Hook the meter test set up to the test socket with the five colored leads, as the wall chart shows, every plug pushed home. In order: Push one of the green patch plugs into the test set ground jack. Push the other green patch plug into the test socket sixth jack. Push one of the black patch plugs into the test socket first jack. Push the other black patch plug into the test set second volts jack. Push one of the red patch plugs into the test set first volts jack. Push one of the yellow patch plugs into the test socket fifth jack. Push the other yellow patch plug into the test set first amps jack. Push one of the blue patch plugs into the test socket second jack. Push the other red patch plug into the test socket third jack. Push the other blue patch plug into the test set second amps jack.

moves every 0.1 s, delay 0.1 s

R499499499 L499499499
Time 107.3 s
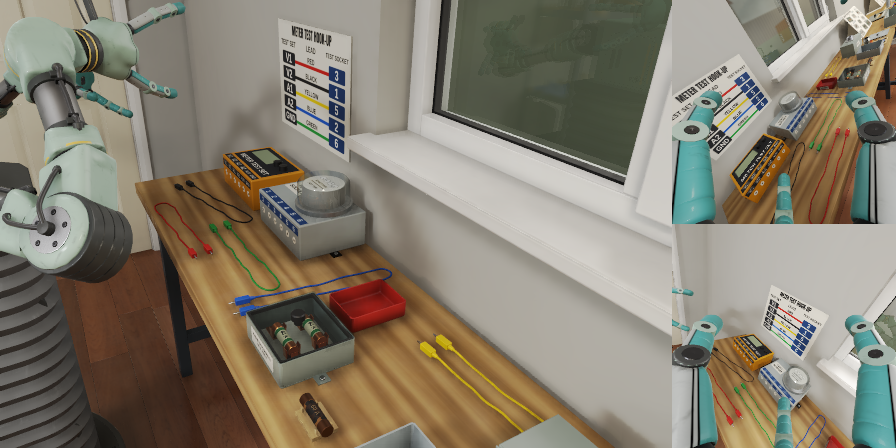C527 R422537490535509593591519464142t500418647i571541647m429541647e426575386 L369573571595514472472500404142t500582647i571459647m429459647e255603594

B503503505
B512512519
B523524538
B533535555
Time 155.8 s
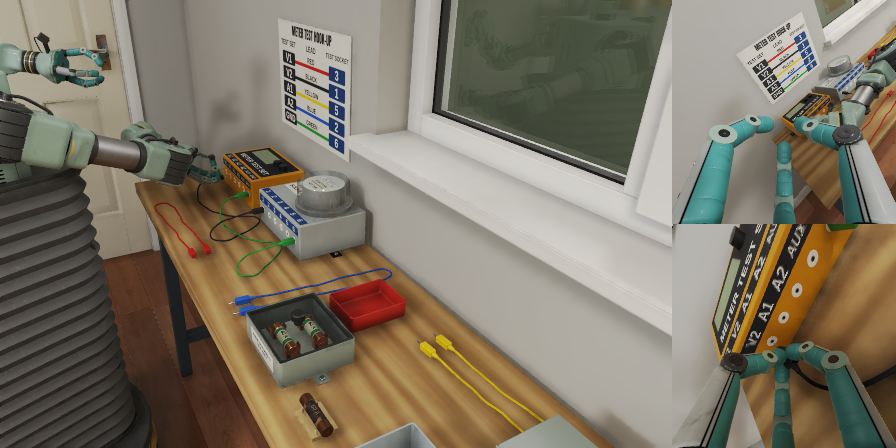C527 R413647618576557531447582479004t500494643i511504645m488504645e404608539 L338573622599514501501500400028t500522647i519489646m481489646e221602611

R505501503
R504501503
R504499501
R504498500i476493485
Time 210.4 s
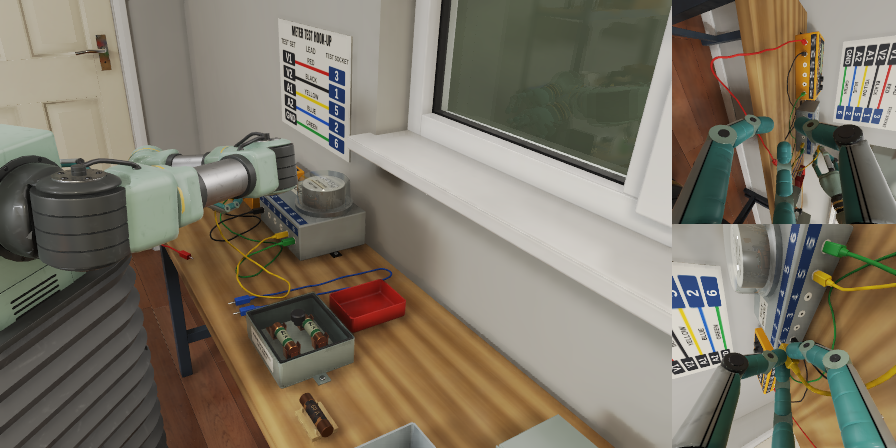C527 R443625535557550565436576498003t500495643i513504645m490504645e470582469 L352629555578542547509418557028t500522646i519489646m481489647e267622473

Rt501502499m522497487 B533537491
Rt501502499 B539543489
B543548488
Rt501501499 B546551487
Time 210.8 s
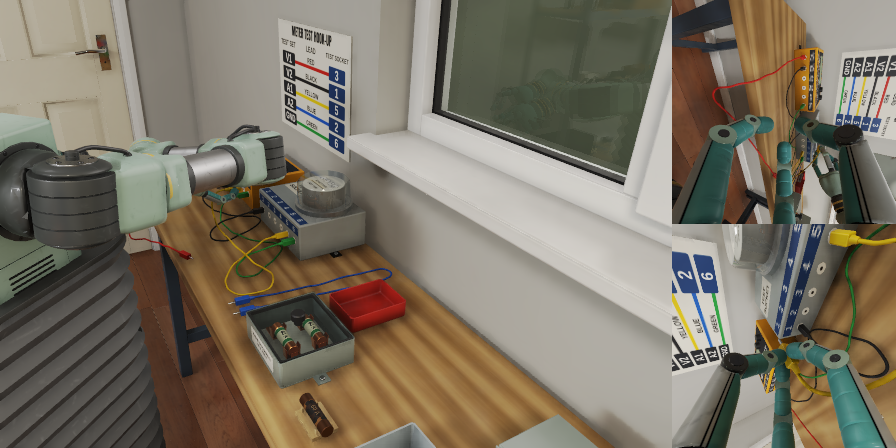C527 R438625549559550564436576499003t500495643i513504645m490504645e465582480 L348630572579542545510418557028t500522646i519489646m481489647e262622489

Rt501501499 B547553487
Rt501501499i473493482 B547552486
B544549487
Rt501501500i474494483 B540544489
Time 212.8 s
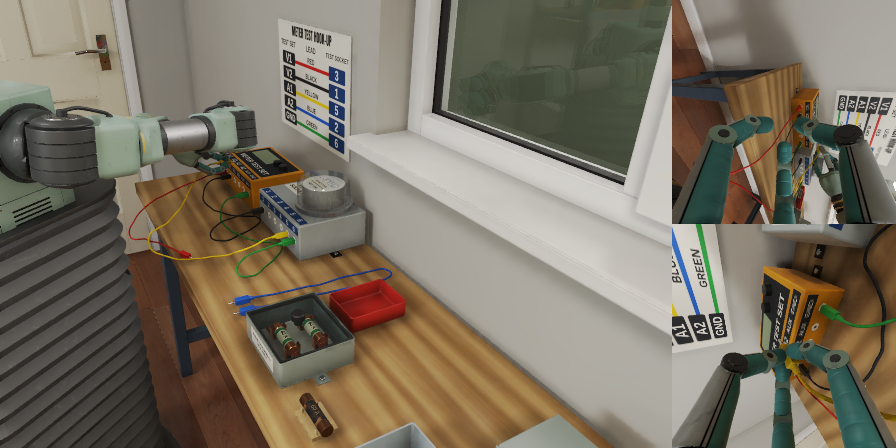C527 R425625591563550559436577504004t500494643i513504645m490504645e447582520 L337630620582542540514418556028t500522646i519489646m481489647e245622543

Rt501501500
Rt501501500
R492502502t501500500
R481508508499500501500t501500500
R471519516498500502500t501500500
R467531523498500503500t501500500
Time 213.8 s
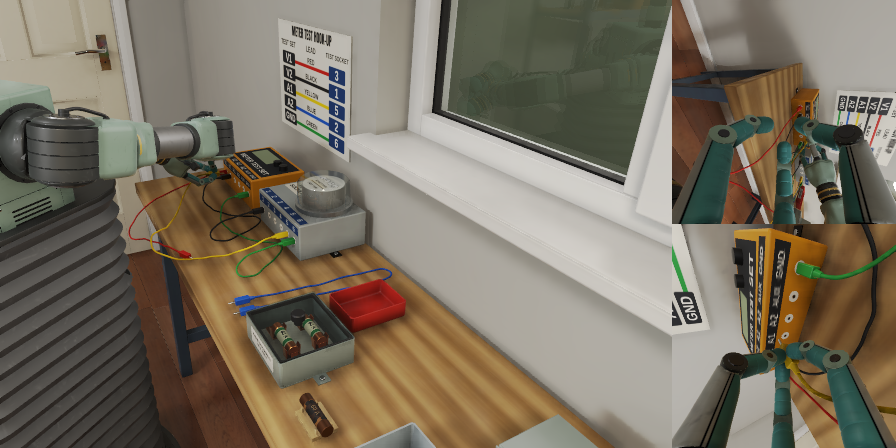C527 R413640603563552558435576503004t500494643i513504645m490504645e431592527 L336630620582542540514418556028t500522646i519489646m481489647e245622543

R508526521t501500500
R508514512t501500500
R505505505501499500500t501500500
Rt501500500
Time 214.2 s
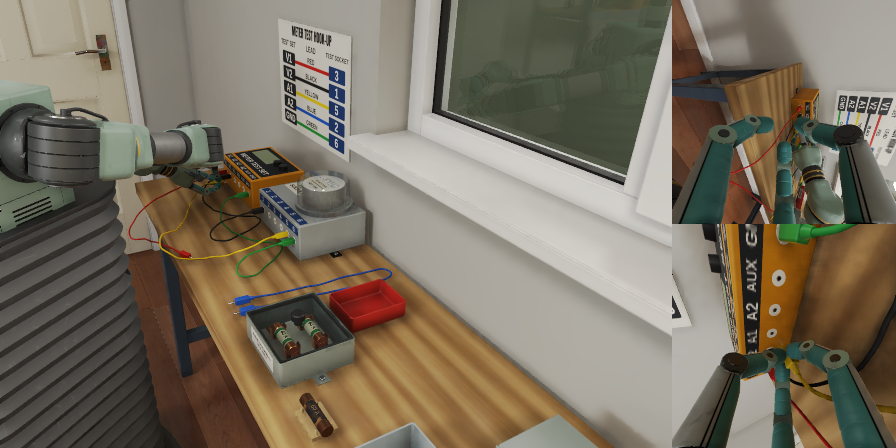C527 R415647608563550559436576504004t500494643i513504645m490504645e427595528 L337630620582542540514418556028t500522646i519489646m481489647e245622543

Rt501500500
Rt501500500
Rt501501499i471492480m524497486
R501499499501496499500t501502499i471492479
R503499499502491496500t501502500i471492480
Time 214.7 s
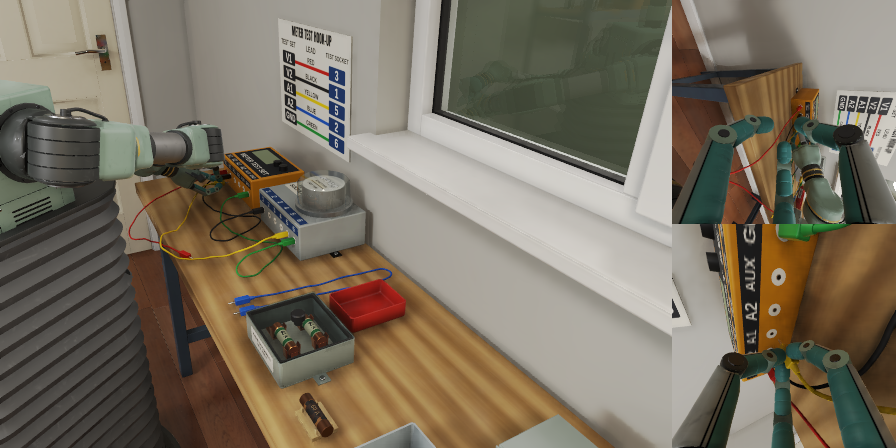C527 R416647608563550560435576503004t500494643i513504645m490504645e427595528 L337630620582542540514418556028t500522646i519489646m481489647e245622543

R506499500503490496500t501501499
R509499502502492497500t501501499
R511498503t501501499
R511498504t501501500
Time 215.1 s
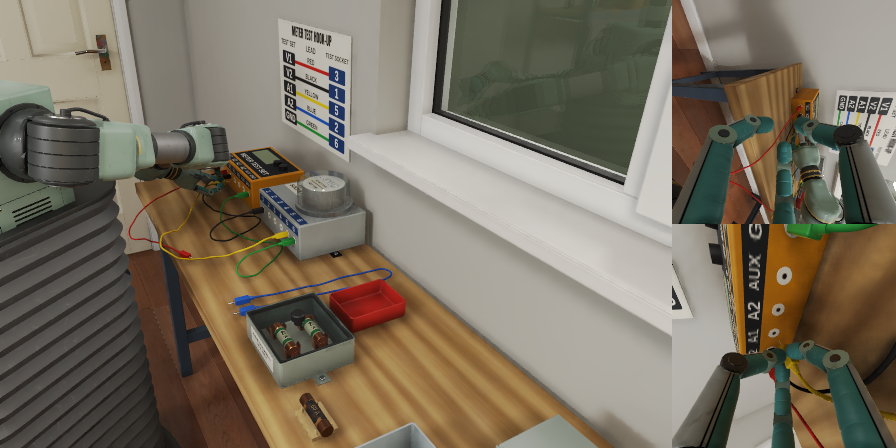C527 R417647609559547565438578500004t500494643i513504645m490504645e431594526 L337630620582542540514418556028t500522646i519489646m481489647e245622543

R509499504t501501500
R506500505t501501500
R505501504t501501500i471493480
R505499502t501501500
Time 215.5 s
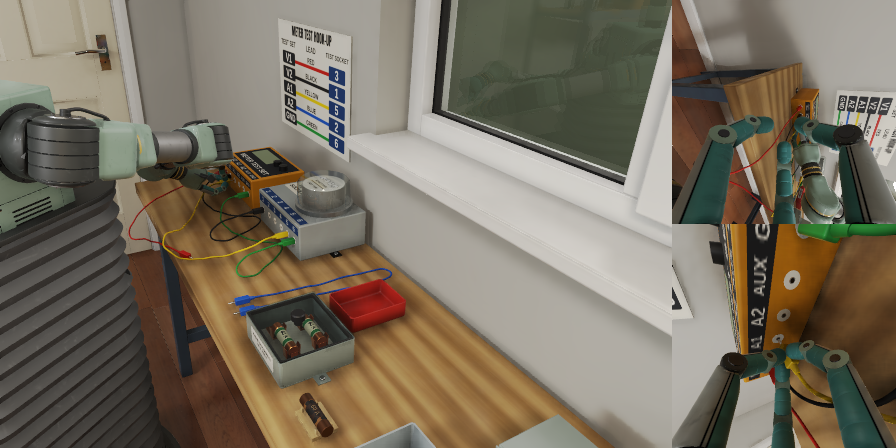C527 R419647611558547566438579499004t500494643i513504645m490504645e432593526 L337630620582542540514418556028t500522646i519489646m481489647e245622543

Rt501501500
Rt501501500
Rt501501500
Rt501501500
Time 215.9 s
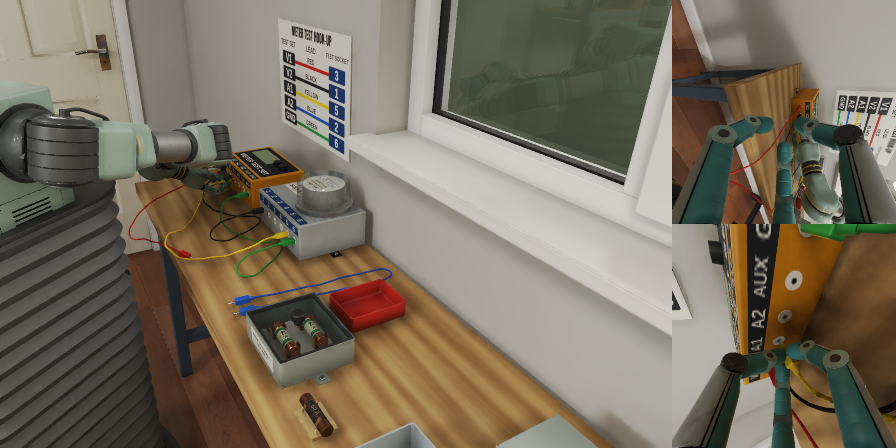C527 R420648611558547566438579499004t500494643i513504645m490504645e432593526 L337630620582542540514418556028t500522646i519489646m481489647e245622543

Rt501501500
Rt501501500
Rt501501500
R504498500t501501500
R506498501t501501499
R508497502t501500499m524498486e500495502
R510498503t501500500
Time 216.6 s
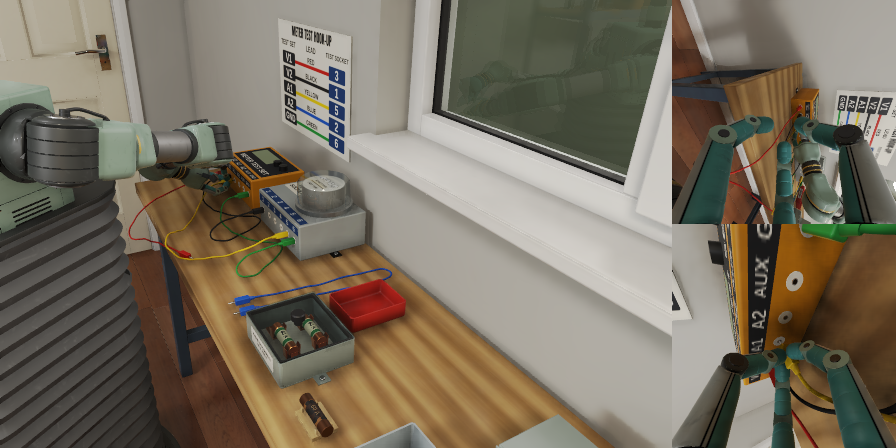C527 R420647611558547566438578499004t500494643i513504645m490504645e432593526 L337630620582542540514418556028t500522646i519489646m481489647e245622543

R509498504t501501500
R510498504t501501500
R512497505t501500500
R513498505t501500500
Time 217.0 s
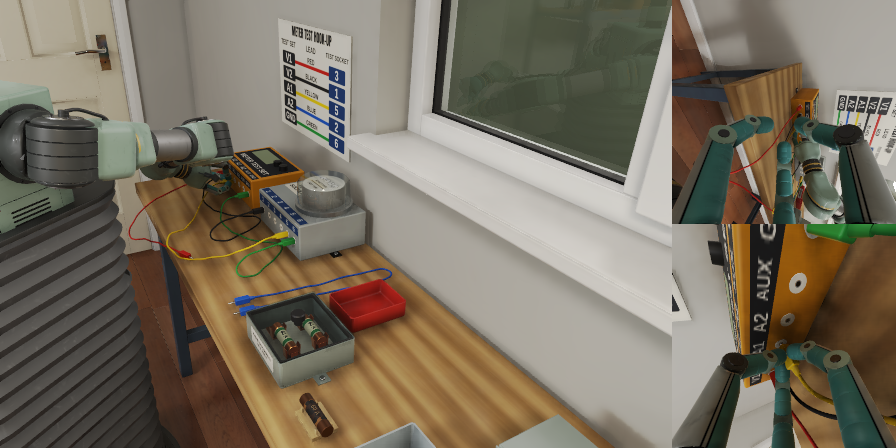C527 R421647612558547567438578499004t500495643i512505645m490504644e433592526 L336630619582541540514418556028t500522646i519489646m481489647e245622543

R513498505t501500500i472491480
Rt501499501
Rt501499501
Rt501499501
Rt501500501
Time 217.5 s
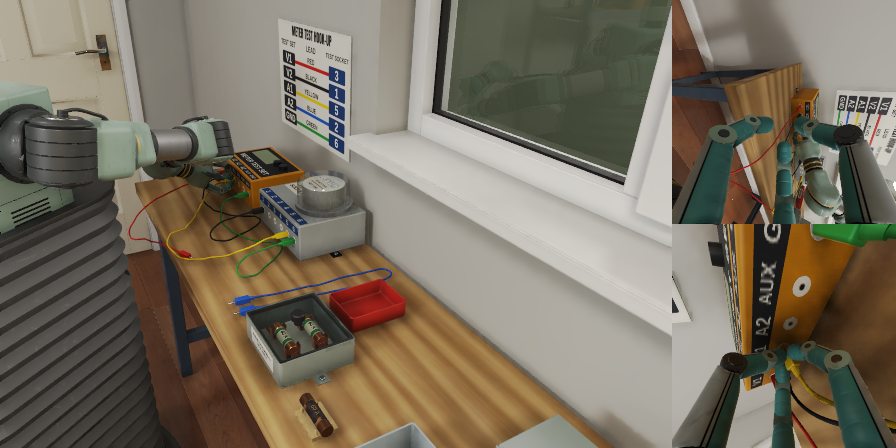C527 R423647613558547567438578498004t500494643i513506644m490504644e433592526 L336630620582542540514418556028t500522646i519489646m481489647e245622543

Rt501500501
Rt501500500i475489483m521495488
R505499501i487496494m510498496
R501499498i500500501m500500501
R499499497t500498500i501501500m499501500
R498499497t500496501i502501500m498502500
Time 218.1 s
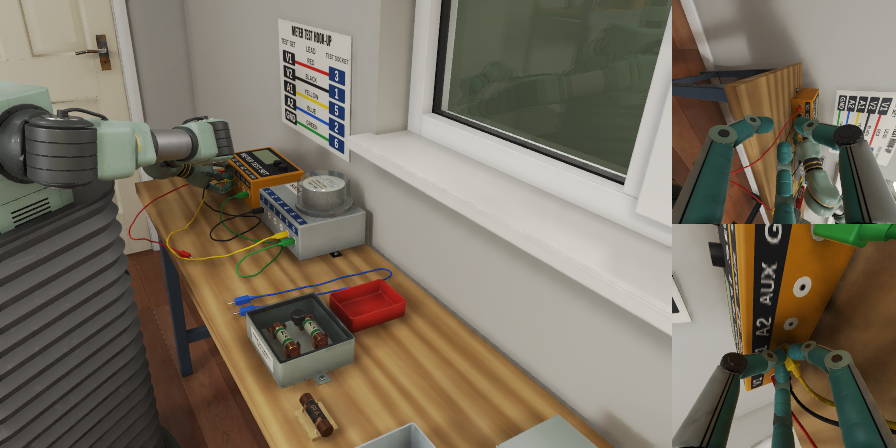C527 R423647613558547567438578499005t500494643i513506645m489504645e433592526 L336630620582542540514418556028t500522646i519489646m481489647e245623544

R495495494500496499500t500495500i503502499m498502499
R492488490500490499500t500490502i505504501m495505501
R491481485499484499500t500490502i505504501m494505501
R491476482499478499500t500492503i502503502m496504502
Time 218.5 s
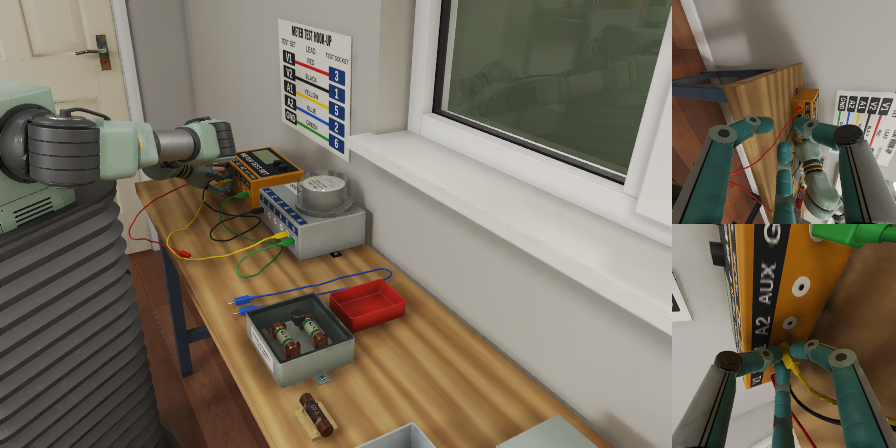C527 R421646612555546569439579496018t500486644i518509645m485507645e437590525 L337630620582542540514418556028t500522646i519489646m481489647e245622543

R492476479499475499500t500495502i500501501m498502501
R493476479499473499500
R493477478499472499500e540468478
R493478478499471498500t500499500e539466476
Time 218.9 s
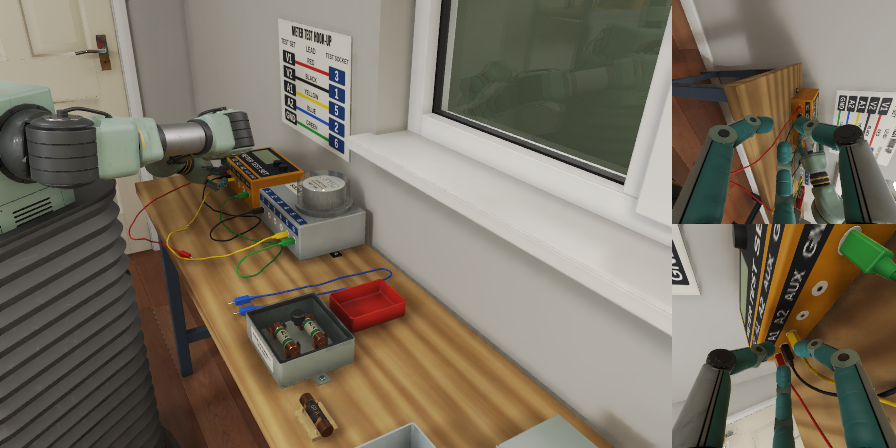C527 R419640607540547579442579483026t500479646i519511646m482510646e446584521 L337630620582542540514418556028t500522646i519489646m481489647e245622543

R494479477500471498500m500501500
R495480476500471498500
R496480475500472498500
R497480474500472498500
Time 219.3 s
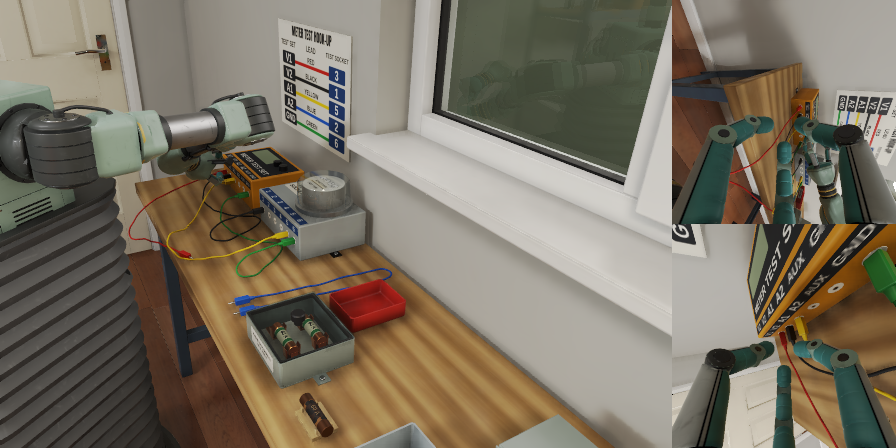C527 R416634601514547587452581465027t500479646i519510646m482511646e460573511 L337630620582542540514418556028t500522646i519489646m481489647e245622543

R498481473501472497500
R498482472501471497500
R499483471501471497500
R500483470501471497500
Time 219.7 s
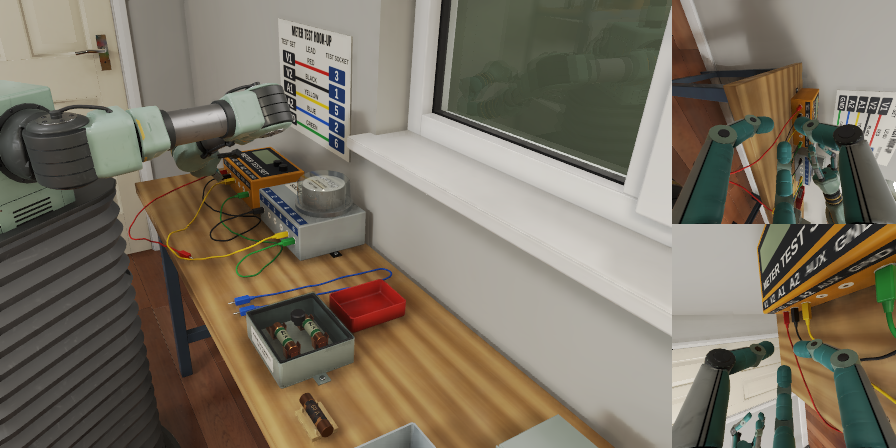C527 R415629594493546588465582455027t500478646i519510646m482511646e467568504 L337630620582542540514418556028t500522646i519489646m481489647e245622543

R501484468501472497500
R502485467502472497500
R503486465502472497500
R504487463502471497500
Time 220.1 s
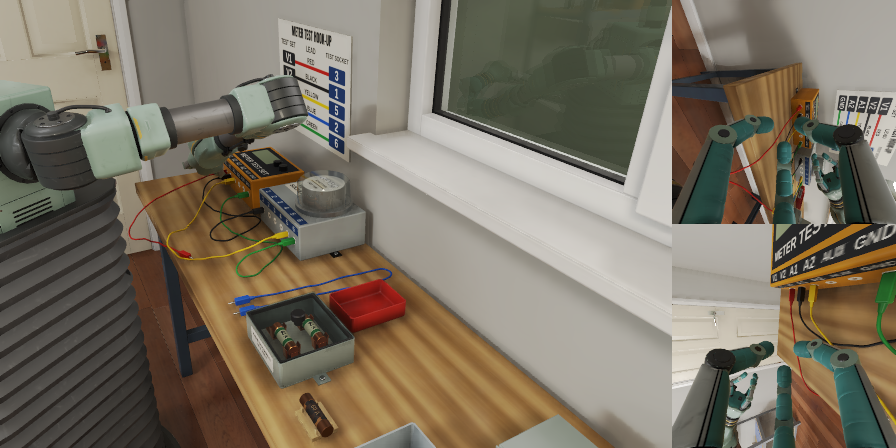C527 R414624584467546583484584448027t500478646i519510646m482511646e476562490 L337630620582542540514418556028t500522646i519489646m481489647e245622543

R505488461503471497500
R506489460503471497500
R508490458503472496500
R509492457503472496500
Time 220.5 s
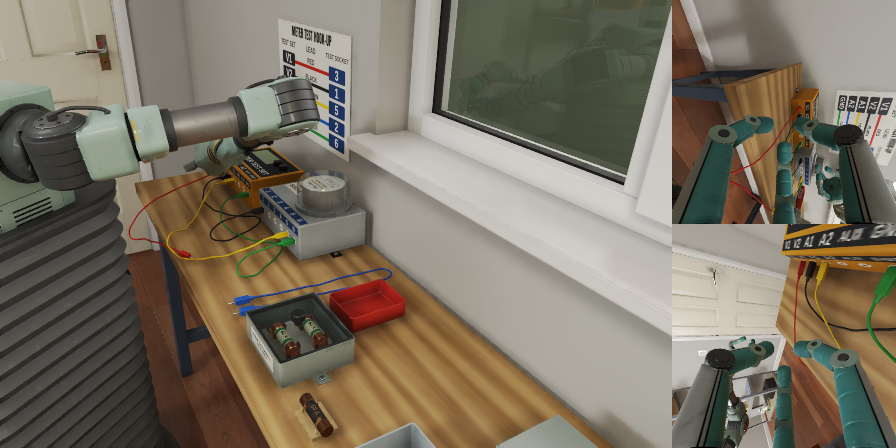C527 R415621573446545571502585448027t500478646i519510646m482511646e482562478 L337630620582542540514418556028t500522646i519489646m481489647e245622543

R510493455503472496500
R511495453503472496500
R513497450504472496500
R515499449504472496500
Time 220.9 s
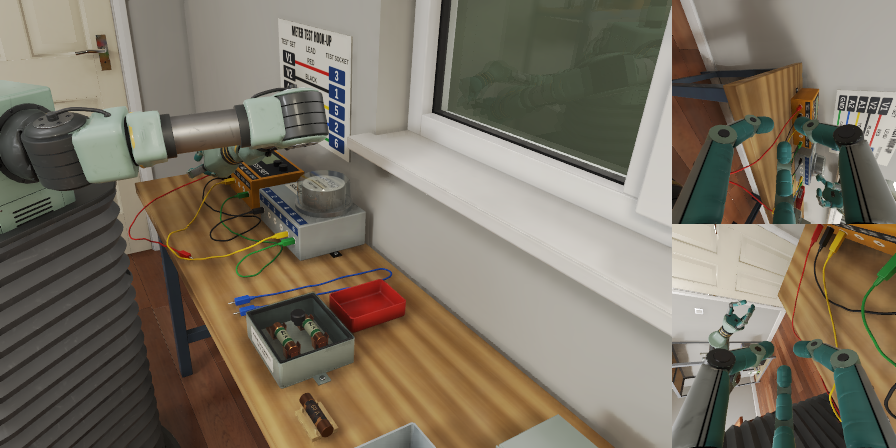C527 R417619562432545558518586453027t500478646i519510646m482511646e485563470 L337630620582542540514418556028t500522646i519489646m481489647e245622543

R517501447504472496500
R519503446504472496500
R521506444504472496500
R523508443503472496500
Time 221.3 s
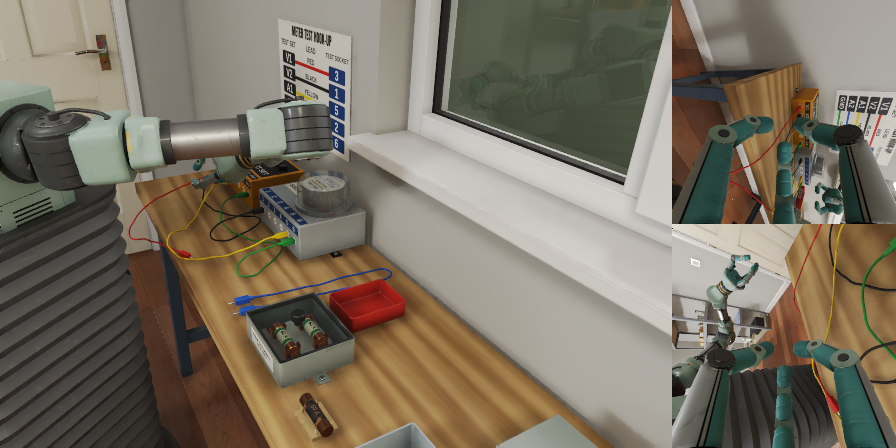C527 R421620546421547539534587464027t500478646i519510646m482511646e487566460 L337630620582542540514418556028t500522646i519489646m481489647e245622543

R524511443503472495500
R526513442503472495500e501499489
R527516442504472494500
R529518442504472494500
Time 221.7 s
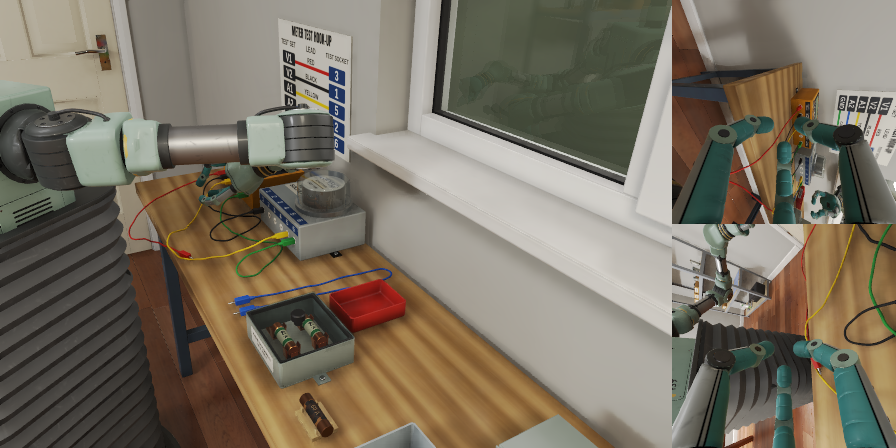C527 R428623529415550518546586479027t500478646i519510646m482511646e488567454 L337630620582542540514418556028t500522646i519489646m481489647e245622543

R530520443504472494500
R531522444503472494500
R532523447503472493500e501506495
R532525448503472493500e501508496
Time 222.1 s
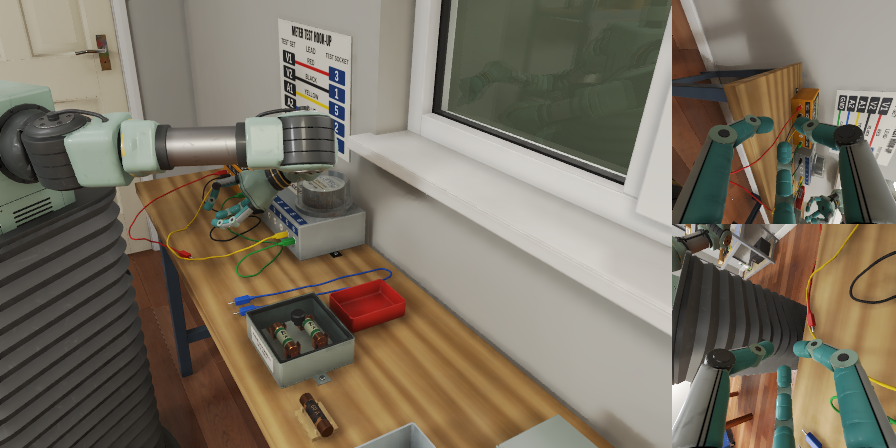C527 R437629512416555496555584497027t500478646i519510646m482511646e488567450 L337630620582542540514418556028t500522646i519489646m481489647e245622543

R532526451504472493500e501509496
R531528453504472493500e500507500
R529528457504472493500e500505502
R526527460504472493500e500507502 Le501501501
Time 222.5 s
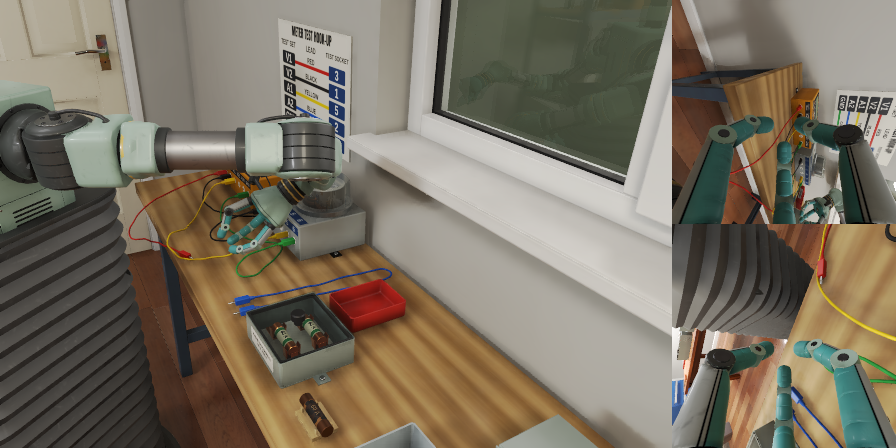C527 R447637496424561476559579516027t500478646i519510646m482511646e488569447 L337630620582542540514418556028t500522646i519489646m481489647e245622543

R521524467504474494500e500506504
R515519475504477495500e500506505 Le501501501
R509513484503483497500
hold
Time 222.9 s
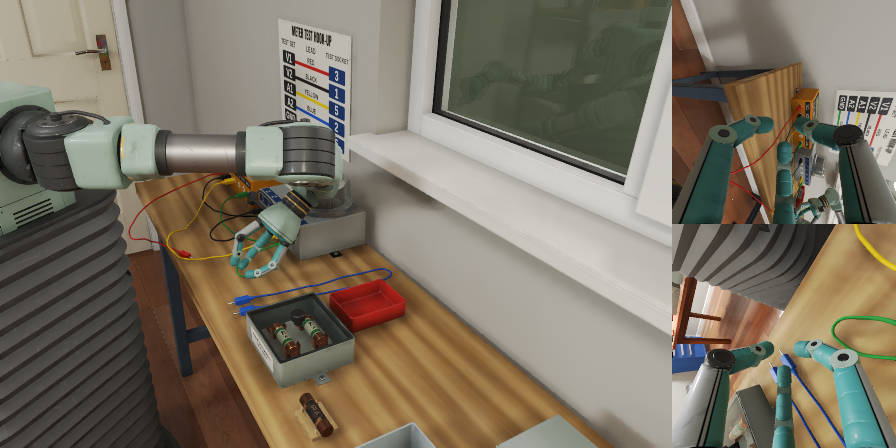C527 R454645485437566460557575535027t500478646i519510646m482511646e488571447 L337630620582542540514418556028t500522646i519489646m481489647e245623543

hold
R500500498
hold
hold
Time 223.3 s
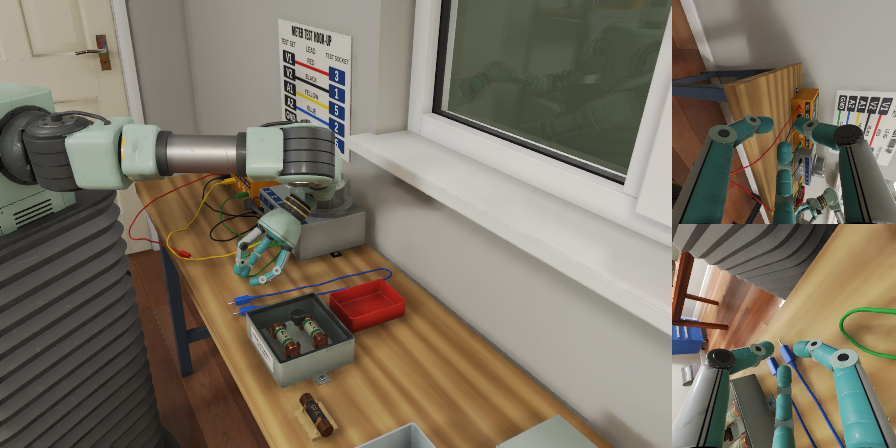C527 R456647483441568456554574541027t500478646i519510646m482511646e488571448 L337630620582542540514418556028t500522646i519489646m481489647e245623543

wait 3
R499499500
hold
hold
R499503491500501499500
R500506483
R500510477500502499500
R499513478
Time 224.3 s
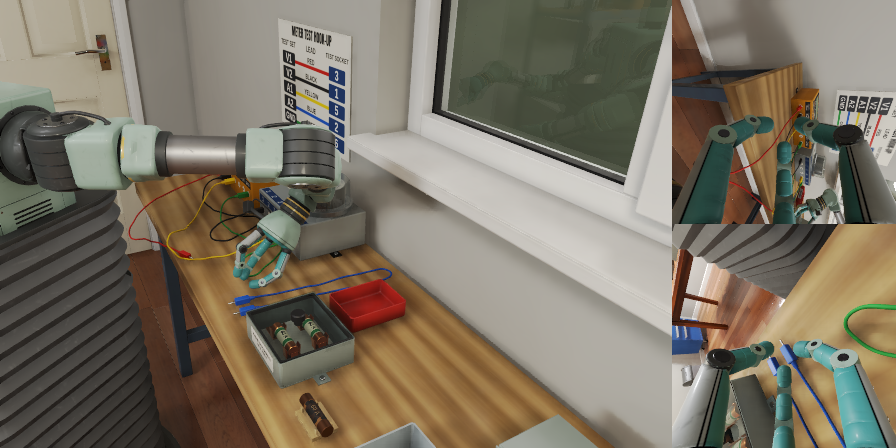C527 R456648480441568456555573540027t500478646i519510646m482511646e488572445 L337630620582542540514418556028t500522646i519489646m481489647e245623543

R498515485
R497516492
R497515496
R498513499
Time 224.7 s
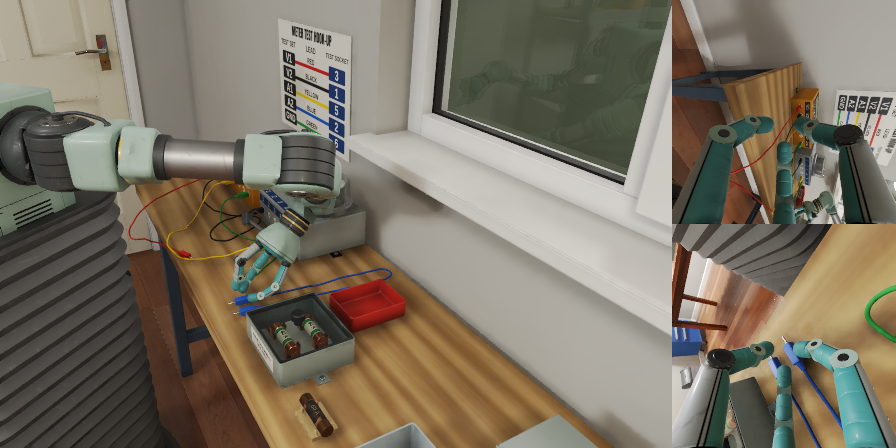C527 R455653477441568457556573540027t500478646i519510646m482511646e488573443 L337630620582542540514418556028t500522646i519489646m481489647e245623543

hold
R499504499
hold
Ri501501501
Ri501502501
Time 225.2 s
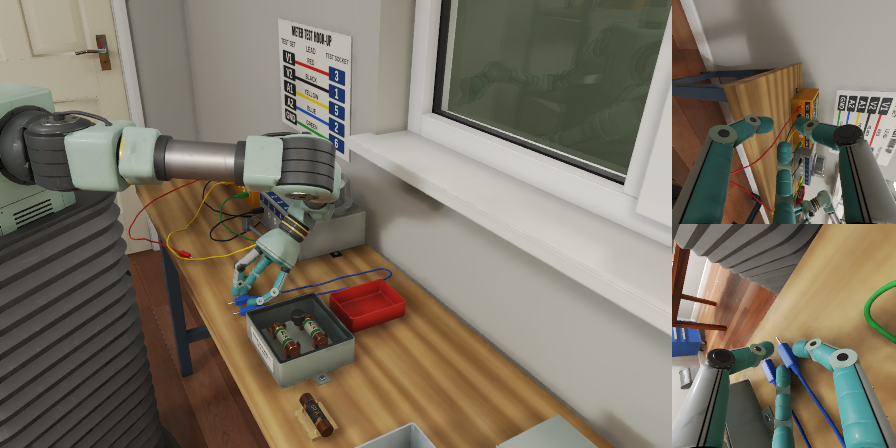C527 R455655477441568457556573540026t500478646i518509646m482509646e488575444 L337630620582542540514418556028t500522646i519489646m481489647e245623543

Rm500502501
Rt500504500i497500501m503500501
R499501499m504499501
R499502499t500505500i496499500m504499500
R499502499t500505500i495499500m505498500
R500502499t500505500i496499500m505499500
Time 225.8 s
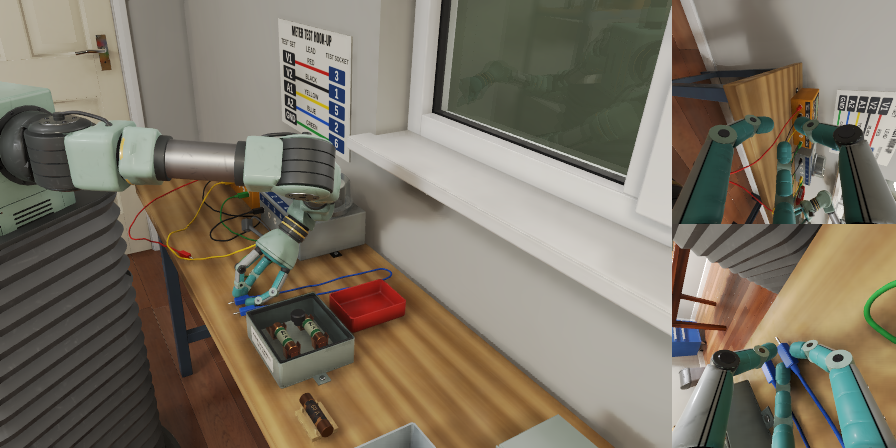C527 R455656477441568457556573540017t500483646i515507646m485507646e488575444 L337630620582542540514418556028t500522646i519489646m481489647e245623543

Rt500505500i496499500m504499500
Rt500501500i498501500m502501500
Rt500503498i493499497m507498497
R499499499500501500500t500509495i485494492m515494492
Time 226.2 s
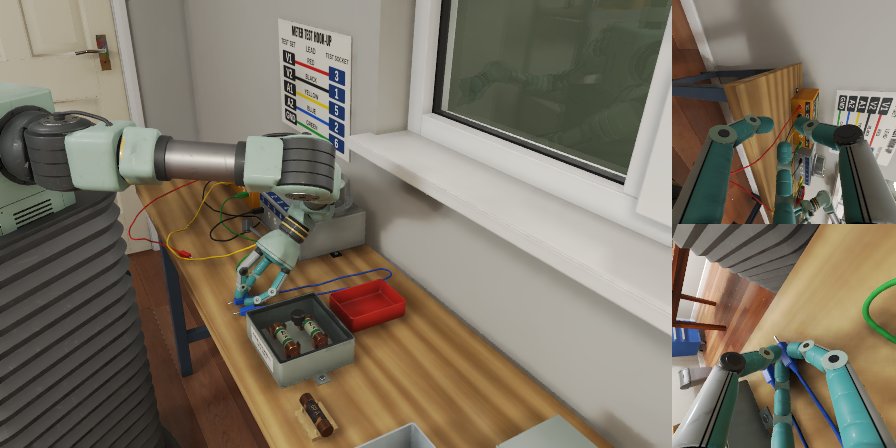C527 R455656477441568457556573540011t500488646i513505647m487505647e488575444 L337630620582542540514418556028t500522646i519489646m481489647e245623543

R497491503499506500500t500514492i478490486m522490486
R495481510498512500500t500512493i478491486m522491486
R492471522497518500500t500509495m521491486
R488467532496522501500i478492486
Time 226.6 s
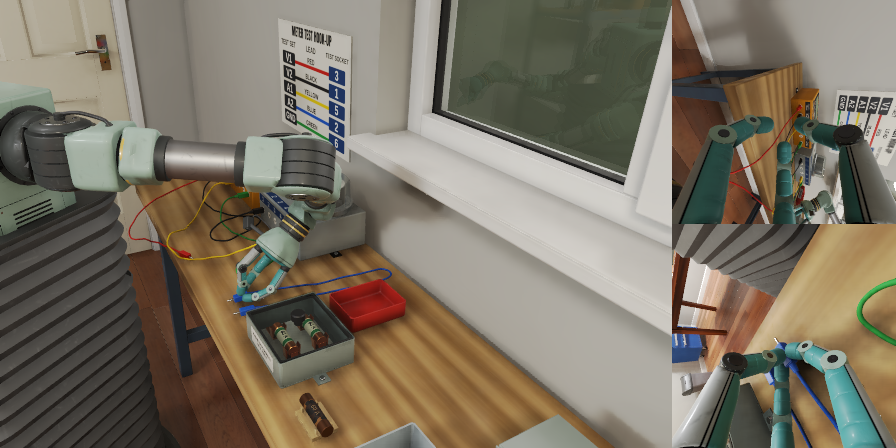C527 R454653479438568461559573534004t500494643i512503646m489503646e488574442 L337630620582542540514418556028t500522646i519489646m481489647e245623544

R485467541495525501500
R483469546494526502500m521492486
R483473547494527503500
R483476546494527504500t500507496
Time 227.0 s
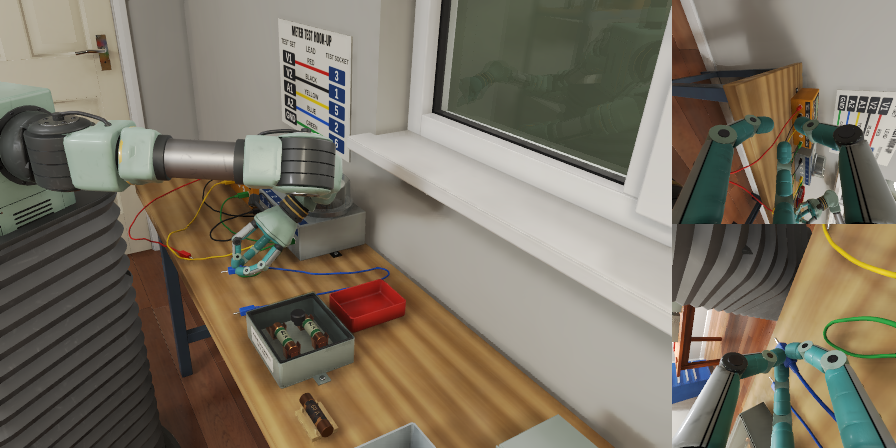C527 R449643492429565475564576514004t500494643i512503646m489503645e488573444 L337630620582542540514418556028t500522646i519489646m481489647e245623543

R484479543494528504500
R484481541495528504500i477493485m522492486e500499506
R485484539495528504500
R486486537495527505500
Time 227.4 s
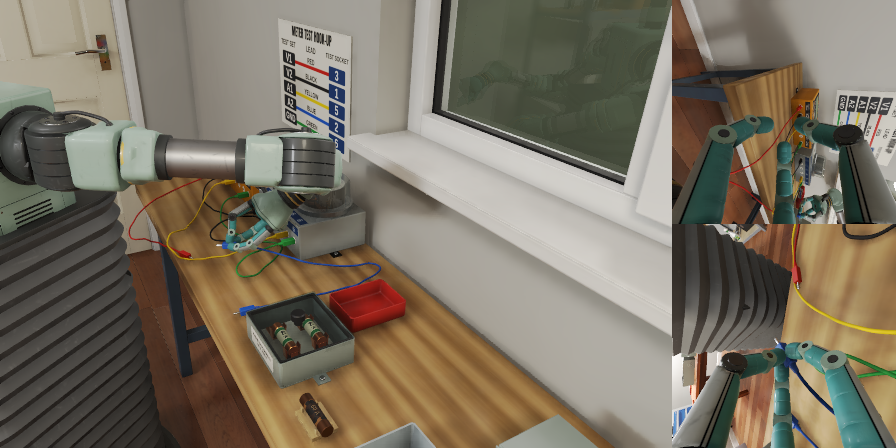C527 R445638504422562490562578494004t500494643i512503645m489503645e488574445 L337630620582542540514418556028t500522646i519489646m481489647e245623543

R487489534496527505500
R488491531496527506500
R490492528497528506500
R491494525497528506500
